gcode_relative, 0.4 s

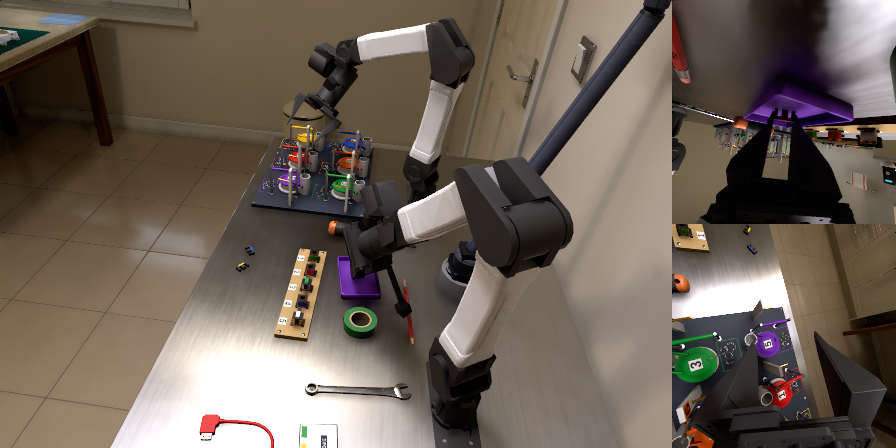R 370 -318 995, 55 46 -70, 82 -14 55, 75. L 216 5 840, 32 -60 -73, 89 46 1, 24. Camera 261 778 1511, 1 -81 -58, -100 -5 6

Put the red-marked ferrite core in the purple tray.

T2 G91 G1 X0.1 Y-0.2 Z-0.4 A-0.1 B-0.1 C0.0 S41.2
